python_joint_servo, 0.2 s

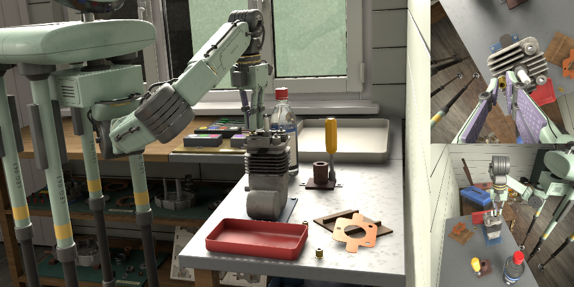R joints 26 105 -55 117 121 -112 -166, 510 203 236, 0 0 -100, 100 -4 0, 12. Torso joints 615. Base. Camera 1313 -813 536, -65 71 -26, 75 66 -8
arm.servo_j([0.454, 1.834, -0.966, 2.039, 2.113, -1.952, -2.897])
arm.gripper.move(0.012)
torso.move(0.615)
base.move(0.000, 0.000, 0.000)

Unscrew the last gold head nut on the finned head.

arm.servo_j([0.501, 1.895, -0.998, 2.043, 2.145, -1.889, -2.625])
arm.gripper.move(0.027)
